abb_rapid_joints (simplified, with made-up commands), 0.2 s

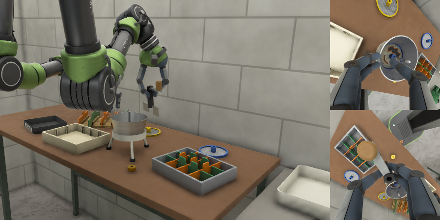R joints -41 7 116 -36 -104 -127, 432 9 300, -2 2 -100, -89 46 3, 6, tips 0 -10 144, 12 14 146, -12 13 146. L joints 34 -18 115 59 -77 86, 439 300 192, 43 -7 -90, 56 -76 33, 20, tips 0 19 145, 12 -18 147, -12 -18 147. Torso joints 834. Base. Camera -127 -809 497, 58 77 -25, 80 -59 3
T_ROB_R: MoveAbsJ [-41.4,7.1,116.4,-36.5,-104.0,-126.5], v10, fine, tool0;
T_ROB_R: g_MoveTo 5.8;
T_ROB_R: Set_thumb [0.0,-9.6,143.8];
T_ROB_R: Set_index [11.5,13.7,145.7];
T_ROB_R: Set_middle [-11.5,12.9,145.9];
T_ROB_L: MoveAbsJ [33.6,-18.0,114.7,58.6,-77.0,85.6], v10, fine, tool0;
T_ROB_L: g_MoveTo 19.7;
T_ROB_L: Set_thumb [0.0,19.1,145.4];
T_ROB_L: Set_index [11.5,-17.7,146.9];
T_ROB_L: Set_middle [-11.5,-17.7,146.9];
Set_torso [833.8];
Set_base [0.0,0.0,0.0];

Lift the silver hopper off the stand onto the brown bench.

T_ROB_R: g_MoveTo 0.0;
T_ROB_R: Set_thumb [0.0,18.1,127.1];
T_ROB_R: Set_index [11.5,-13.2,131.7];
T_ROB_R: Set_middle [-11.5,-13.1,132.8];
T_ROB_L: MoveAbsJ [33.7,-18.2,113.5,58.9,-76.4,84.4], v30, fine, tool0;
T_ROB_L: g_MoveTo 20.0;
T_ROB_L: Set_thumb [0.0,19.0,145.5];
T_ROB_L: Set_index [11.5,-17.9,147.1];
T_ROB_L: Set_middle [-11.5,-17.9,147.1];
Set_base [0.2,0.0,0.0];
